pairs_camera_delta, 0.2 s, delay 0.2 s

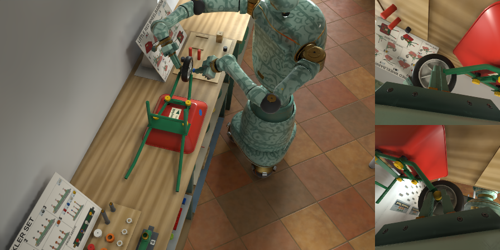R -48 -307 1938, 46 86 23, 24 -37 90, 20. L 52 -278 1924, -67 8 74, -27 90 -34, 0. Base. Camera 2391, 0 -59 -80

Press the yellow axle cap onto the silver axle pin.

R: position x=-3 y=+0 z=+1 rotation rx=+0.0 ry=+0.3 rz=-1.0 grip=-20 | L: position x=-2 y=+0 z=-1 rotation rx=+0.1 ry=-0.6 rz=+0.2 | base forward=+0 left=+0 turn_left=+0.0
